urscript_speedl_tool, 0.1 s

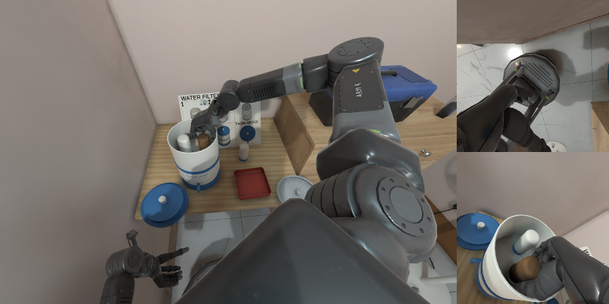R -96 484 482, 1 100 -1, -96 1 27, 33, tips 15 14 124, 15 80 125, 6 44 74, -10 40 65, -22 39 60. L -174 751 103, 80 50 32, 34 -83 44, 96, tips 15 12 123, 21 -106 124, 4 -106 125, -13 -107 122, -28 -104 102. Base. Head -39 50. Camera 733, 0 76 65, 100 0 0

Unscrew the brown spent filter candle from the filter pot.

speedl(in_tool([-0.004, -0.002, 0.001, 0.00, 0.01, 1.13]), a=5) # right
rq_move(166) # right
set_thumb([0.000, 0.000, 0.000]) # right
set_index([0.000, 0.000, 0.000]) # right
set_middle([0.000, 0.000, 0.000]) # right
set_ring([0.000, 0.000, 0.000]) # right
set_little([0.000, 0.000, 0.000]) # right
speedl(in_tool([0.000, 0.000, 0.000, 0.00, 0.00, 0.00]), a=5) # left
rq_move(0) # left
set_thumb([0.000, 0.000, 0.000]) # left
set_index([0.000, 0.000, 0.000]) # left
set_middle([0.000, 0.000, 0.000]) # left
set_ring([0.000, 0.000, 0.000]) # left
set_little([0.000, 0.000, 0.000]) # left
set_base([0.000, 0.000, 0.00])
set_head([0.00, 0.00])
